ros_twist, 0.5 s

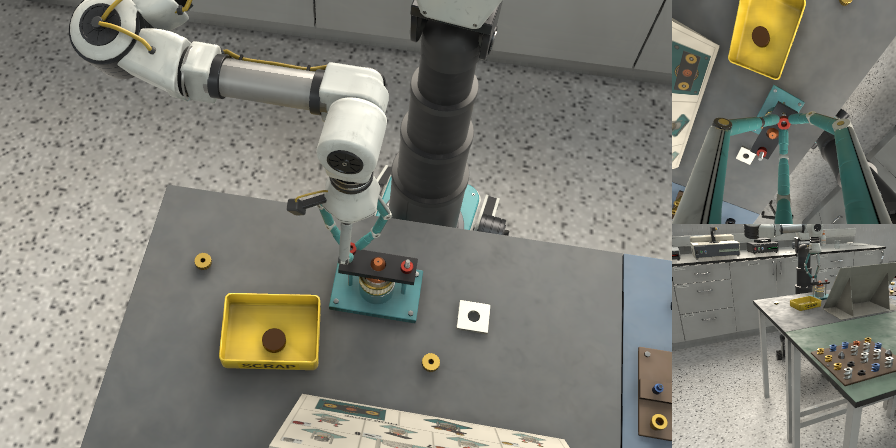R 376 -51 931, 0 1 -100, -99 -16 0, 15, tips 0 -15 199, 13 7 199, -12 6 198. Base. Camera 937 137 2065, -46 -17 -87, -34 94 -1

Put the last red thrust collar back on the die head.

twist: {linear: {x: 0.000, y: 0.002, z: -0.016}, angular: {x: 0.00, y: 0.00, z: 0.00}}
gripper: {position: 0.000}
thumb: {thumb_x: 0.000, thumb_y: 0.000, thumb_z: 0.000}
index: {index_x: 0.000, index_y: 0.000, index_z: 0.000}
middle: {middle_x: 0.001, middle_y: 0.003, middle_z: 0.002}
cmd_vel: {linear: {x: 0.000, y: 0.000}, angular: {z: 0.000}}
